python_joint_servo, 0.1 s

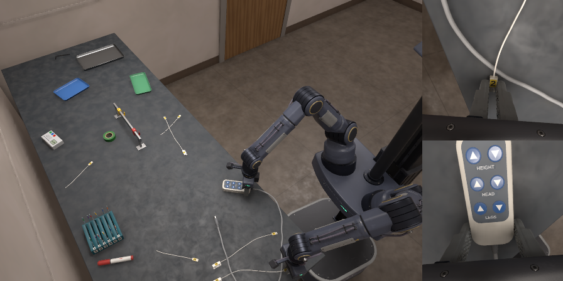R joints -14 45 -19 87 -8 50 39, 533 -202 22, 0 0 -100, -55 -84 0, 54. L joints -4 49 0 79 -24 56 9, 562 181 17, 0 0 -100, -16 -99 0, 9. Torso joints 502. Base. Camera 996 417 1239, -27 -59 -76, -91 41 0
right.servo_j([-0.252, 0.787, -0.338, 1.519, -0.145, 0.869, 0.679])
right.gripper.move(0.054)
left.servo_j([-0.068, 0.854, -0.006, 1.383, -0.423, 0.969, 0.155])
left.gripper.move(0.009)
torso.move(0.502)
base.move(0.000, 0.000, 0.000)

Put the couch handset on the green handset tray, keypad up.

right.servo_j([-0.253, 0.786, -0.339, 1.520, -0.146, 0.868, 0.680])
right.gripper.move(0.045)
left.servo_j([-0.076, 0.835, 0.013, 1.367, -0.427, 1.012, 0.103])
left.gripper.move(0.006)
